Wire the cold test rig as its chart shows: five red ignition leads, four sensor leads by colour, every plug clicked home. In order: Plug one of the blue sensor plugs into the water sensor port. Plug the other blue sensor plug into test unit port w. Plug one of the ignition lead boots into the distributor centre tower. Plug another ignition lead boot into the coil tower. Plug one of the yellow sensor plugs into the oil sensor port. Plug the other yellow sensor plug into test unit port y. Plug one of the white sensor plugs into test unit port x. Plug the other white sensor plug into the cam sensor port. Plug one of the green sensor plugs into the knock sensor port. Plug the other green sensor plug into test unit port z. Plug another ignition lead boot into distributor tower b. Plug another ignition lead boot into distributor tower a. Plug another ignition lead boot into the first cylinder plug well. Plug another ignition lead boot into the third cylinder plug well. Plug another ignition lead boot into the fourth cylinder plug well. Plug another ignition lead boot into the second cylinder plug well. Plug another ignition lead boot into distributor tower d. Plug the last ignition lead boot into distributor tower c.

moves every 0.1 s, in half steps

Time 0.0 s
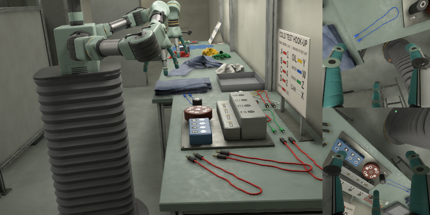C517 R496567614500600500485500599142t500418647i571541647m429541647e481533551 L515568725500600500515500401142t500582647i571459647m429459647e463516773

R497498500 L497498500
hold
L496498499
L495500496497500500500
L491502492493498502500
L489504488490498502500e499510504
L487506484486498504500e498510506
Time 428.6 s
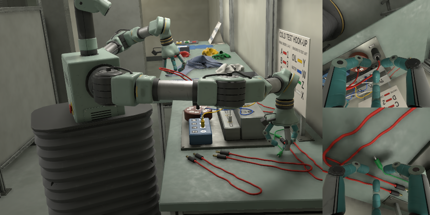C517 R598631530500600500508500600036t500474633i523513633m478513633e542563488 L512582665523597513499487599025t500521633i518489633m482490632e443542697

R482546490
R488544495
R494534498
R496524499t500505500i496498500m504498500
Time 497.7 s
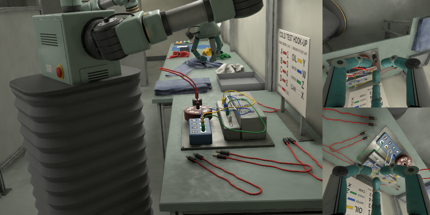C517 R540552559507599509483492598022t500480633i516509633m484510633e552499485 L474544660518597519470487594025t500521633i518489633m482490632e399504670

R580388437498470480500
R590430427497464476500
R593472424496462473500
R575516440498468477500
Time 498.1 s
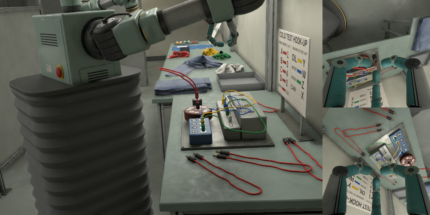C517 R554538549517598511464496593022t500480633i516509633m484510633e549496474 L474544660518597519470487594025t500521633i518489633m482490632e399504670

R549540458499478483500
R522536480498488490500
hold
hold
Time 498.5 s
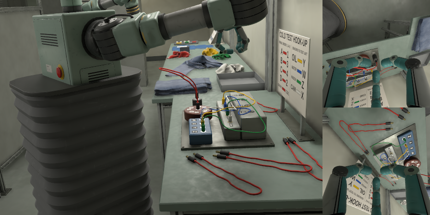C517 R561544544523597512455500589022t500480633i516509633m484510633e549502468 L474544659518597519470487594025t500521633i518489633m482490632e399504670

hold
hold
hold
B503503500
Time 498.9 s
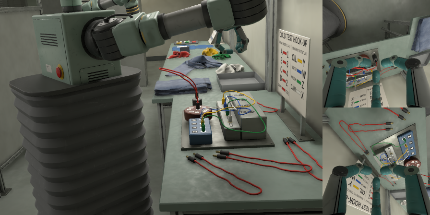C517 R561544544523597512455500589022t500480633i516509633m484510633e549502468 L474544660518597519470487594025t500521633i518489633m482490632e399504670

B510511499
R499498502 B520524497
B530535495
B537542494
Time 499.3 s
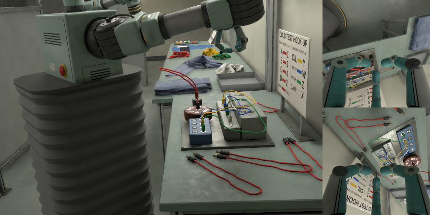C517 R562544554523596512456500590022t500480633i516509633m484510633e550502479 L476543671518596520471486595025t500521633i518489633m482490632e401505680

B540545494
B537543495
B531536495
B521524497
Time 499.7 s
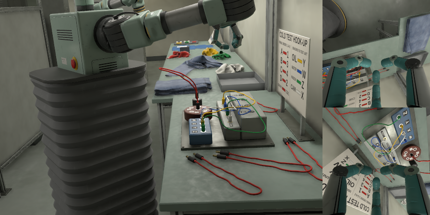C517 R564544578524597510457501590022t500480633i516509633m484510633e551502498 L480545695518597518472488595025t500521633i518489633m482490632e404504703

B510512498
hold
hold
hold
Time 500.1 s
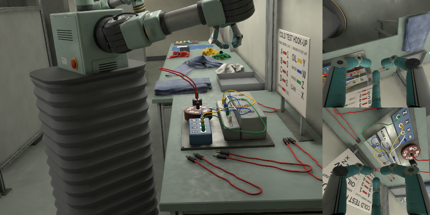C517 R564543575524596512457500590022t500480633i516509633m484510633e550502500 L480543693518596519473486595025t500521633i518489633m482490632e405503707

hold
hold
hold
hold
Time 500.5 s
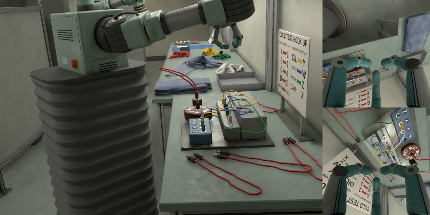C517 R564544578523597511457500590022t500480633i516509633m484510633e551502502 L480544696518597518472487595025t500521633i518489633m482490632e405504707

hold
hold
hold
hold
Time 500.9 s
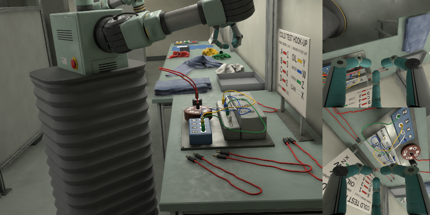C517 R564544576524597511457500590022t500480633i516509633m484510633e551502501 L480543695518596519472487595025t500521633i518489633m482490632e405504707

hold
R497476495499498502500
R493456481497498503500
R483446443494494510500
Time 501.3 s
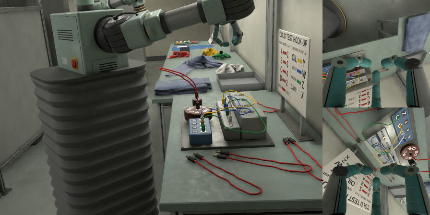C517 R564542576523597511457500590022t500480633i516509633m484510633e550501501 L480544695518597519472487595025t500521633i518489633m482490632e405504707

R474458404490492515500
R469502379489490519500
R467550375490490518500
R471596389491490516500
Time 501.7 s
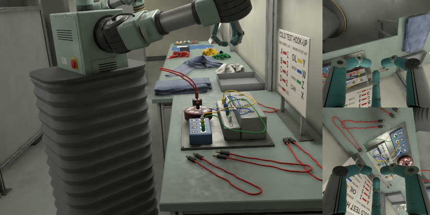C517 R559542557513599506452501588022t500480633i516509633m484510633e545501489 L480543695518597519472487595025t500521633i518489633m482490632e405504707

R475622406493492515500
R480638425492494512500
R482644438494496510500
R483650449495496509500
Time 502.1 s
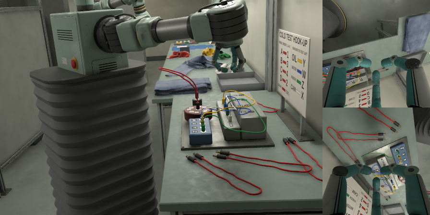C517 R556564545506600503449501586022t500480633i516509633m484510633e540513476 L480544695518597519472487595025t500521633i518489633m482490632e405504707

R485652456496496507500
R487656466498496506500
R491656471497496503500
R493658478497498503500
